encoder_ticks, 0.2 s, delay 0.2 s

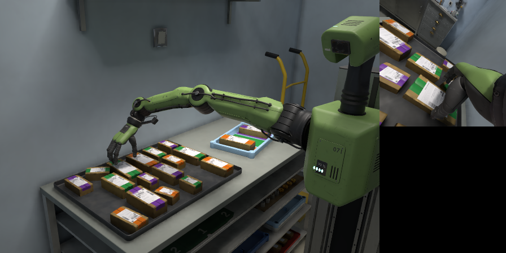R joints -53 100 32 60 94, 351 -738 847, 0 -4 -100, 99 11 0, 80, tips 15 -1 125, 21 94 125, 4 94 125, -13 95 122. Torso joints 557. Base. Camera 922 397 1438, -59 -73 -34, -78 62 2
1447,3190,2409,2732,3115,80,15,-1,125,21,94,125,4,94,125,-13,95,122,557,0,0,2048

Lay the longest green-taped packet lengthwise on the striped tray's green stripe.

1450,3175,2453,2672,3096,80,15,-1,125,21,94,125,4,94,125,-13,95,122,557,0,0,2048
